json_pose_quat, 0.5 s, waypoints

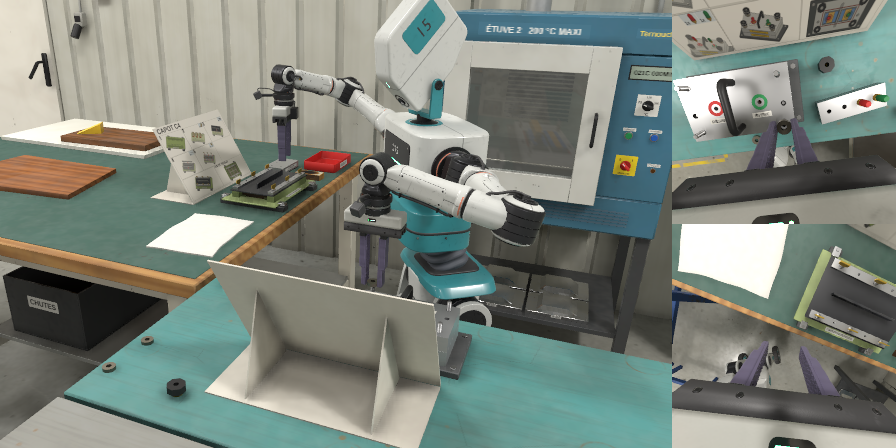R 400 -381 1123, 0 0 -100, -37 -93 0, 57. L 314 364 1023, 0 0 -100, 82 -58 0, 26. Base. Camera 675 1489 1622, -22 -90 -37, -97 23 1
{"right": {"position": [0.400, -0.381, 1.123], "rotation": [0.002, 0.982, -0.187, 0.001], "gripper": 0.057}, "left": {"position": [0.314, 0.364, 1.023], "rotation": [0.000, 0.888, 0.460, -0.001], "gripper": 0.026}, "base": [0.000, 0.000, 0.000]}

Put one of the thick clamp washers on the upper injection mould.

{"left": {"position": [0.314, 0.364, 1.001], "gripper": 0.016}}
